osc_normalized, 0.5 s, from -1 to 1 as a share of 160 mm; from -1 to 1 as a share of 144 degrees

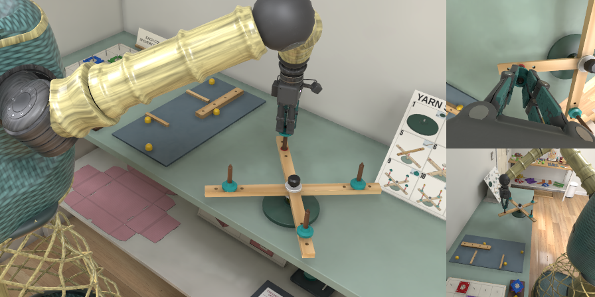R 747 -237 164, 0 0 -100, -81 -58 0, 19. Base. Camera -237 -1224 1109, 49 63 -60, 80 -60 2

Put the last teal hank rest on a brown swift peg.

[0.005, 0.001, -0.253, 0.000, 0.000, 0.000, 0.99, 0.000, 0.000, 0.000]
